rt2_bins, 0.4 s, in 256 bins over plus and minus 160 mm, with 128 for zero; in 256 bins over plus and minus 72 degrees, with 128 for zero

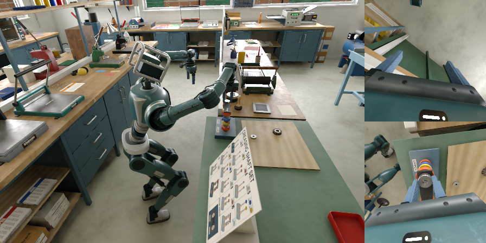R 483 -190 190, 0 0 -100, 94 -34 0, 33. L 412 284 161, 0 0 -100, 0 100 0, 110. Base. Camera -133 -1245 807, 24 81 -54, 95 -31 -4

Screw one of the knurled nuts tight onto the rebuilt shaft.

0 128 129 128 129 128 43 204 128 128 128 128 128 128 0 128 128 128
